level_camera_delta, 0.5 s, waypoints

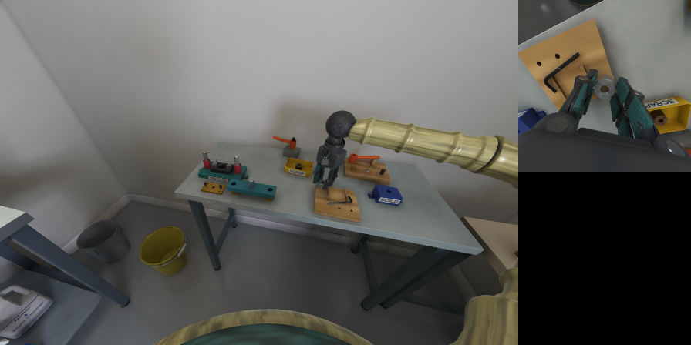R 255 449 519, 0 100 0, -62 0 79, 33. Camera 1384, 0 62 79, 100 0 0

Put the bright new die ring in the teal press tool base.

R498451501506504502490
